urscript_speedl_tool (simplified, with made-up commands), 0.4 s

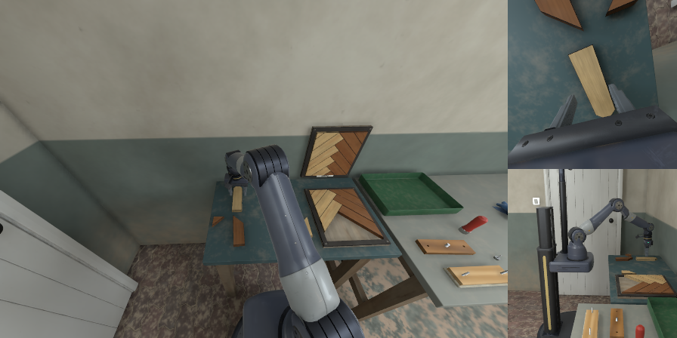R -82 676 579, 1 100 0, -100 1 4, 63. Base. Camera 733, 0 66 75, 100 0 0

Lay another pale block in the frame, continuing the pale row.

speedl(in_tool([-0.002, 0.016, 0.033, -0.01, -0.01, -0.16]), a=5)
rq_move(109)
set_base([0.000, 0.000, 0.000])
